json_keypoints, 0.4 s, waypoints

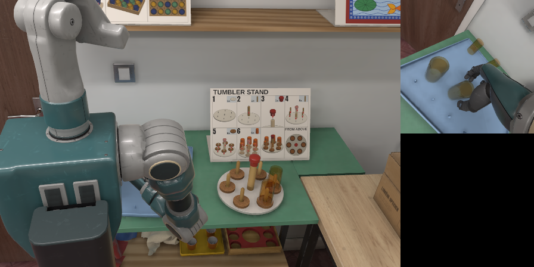R 499 -12 982, -2 -2 -100, 100 9 -2, 60, tips 15 9 124, 24 84 125, 7 85 125, -10 40 66, -22 39 59. Base. Camera -535 -111 1867, 81 -18 -56, -19 -98 4
{"arm": {"points": [501.3, -10.0, 1101.6, 459.1, -15.5, 982.4, 539.0, -8.2, 980.8], "thumb": [14.7, 9.0, 124.5], "index": [24.2, 83.9, 125.4], "middle": [6.5, 84.6, 125.5], "ring": [-9.8, 39.9, 66.0], "little": [-21.6, 39.4, 59.3]}, "base": [0.0, 0.0, 0.000]}

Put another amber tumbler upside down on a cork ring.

{"arm": {"points": [501.5, -10.6, 1100.2, 464.6, -15.5, 981.0, 533.7, -9.4, 979.5], "thumb": [14.7, 14.0, 124.5], "index": [23.2, 78.9, 125.4], "middle": [6.5, 79.6, 125.5], "ring": [-9.9, 40.2, 65.4], "little": [-21.5, 39.1, 59.3]}, "base": [0.1, 0.0, 0.000]}
